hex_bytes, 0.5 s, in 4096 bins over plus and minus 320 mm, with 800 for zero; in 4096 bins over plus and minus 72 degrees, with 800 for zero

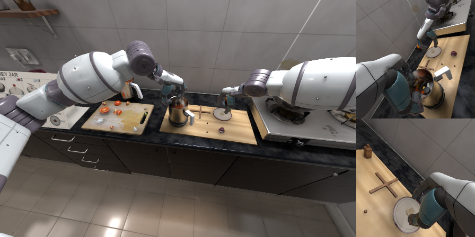R 273 471 531, 0 100 0, -18 0 98, 46, tips 21 25 153, 34 91 154, 9 91 155. L -20 373 473, 0 100 0, -76 0 -65, 21, tips 24 -29 133, 25 -87 135, 8 -54 93. Base. Head 10 47. Camera 545, 0 73 68, 100 0 0

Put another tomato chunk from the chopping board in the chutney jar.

8008008008008008009C0800800800800800800800800800634AD18488027F83E5D1B800800800800800800800800800800800800800800
